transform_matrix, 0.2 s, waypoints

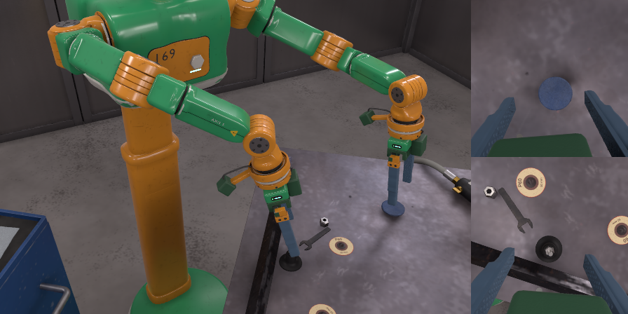R 447 49 937, 16 24 -96, 85 -53 1, 80. L 460 342 914, 15 5 -99, 36 -93 1, 80. Camera 898 -372 1579, -66 44 -61, 55 83 0
right matrix: 0.506 0.848 0.160 0.447 0.813 -0.530 0.241 0.049 0.289 0.008 -0.957 0.937; gripper: 0.080
left matrix: 0.920 0.362 0.149 0.460 0.358 -0.932 0.050 0.342 0.156 0.008 -0.988 0.914; gripper: 0.080

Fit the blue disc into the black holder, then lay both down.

right matrix: 0.509 0.847 0.154 0.450 0.811 -0.531 0.245 0.053 0.289 0.000 -0.957 0.912; gripper: 0.045
left matrix: 0.920 0.362 0.149 0.461 0.358 -0.932 0.051 0.337 0.157 0.007 -0.988 0.894; gripper: 0.064
